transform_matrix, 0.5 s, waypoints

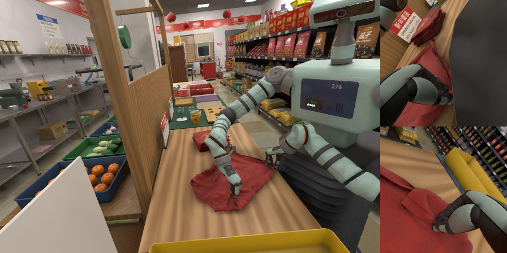R 499 -41 838, -1 3 -100, 11 99 3, 0, tips 12 31 106, 17 44 106, 3 43 106. L 246 -84 834, 0 2 -100, -43 90 2, 1, tips 12 -31 106, 18 -44 106, 3 -45 106. Base. Camera 840 373 1333, -39 -84 -37, -89 45 -10
right matrix: -0.994 0.106 -0.011 0.499 0.106 0.994 0.028 -0.041 0.014 0.026 -1.000 0.838; gripper: 0.000; thumb: 0.012 0.031 0.106; index: 0.017 0.044 0.106; middle: 0.003 0.043 0.106
left matrix: -0.901 -0.433 -0.005 0.246 -0.433 0.901 0.015 -0.084 -0.002 0.016 -1.000 0.834; gripper: 0.001; thumb: 0.012 -0.031 0.106; index: 0.018 -0.044 0.106; middle: 0.003 -0.045 0.106
base: 0.000 0.000 0.000

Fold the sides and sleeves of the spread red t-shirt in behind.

right matrix: -0.994 0.106 -0.011 0.500 0.106 0.994 0.027 -0.042 0.014 0.026 -1.000 0.844; thumb: 0.015 0.057 0.096; index: 0.016 0.029 0.100; middle: 0.004 0.034 0.102
left matrix: -0.901 -0.433 -0.007 0.247 -0.433 0.901 0.017 -0.083 -0.001 0.018 -1.000 0.840; gripper: 0.000; thumb: 0.015 -0.058 0.095; index: 0.016 -0.028 0.099; middle: 0.004 -0.037 0.102
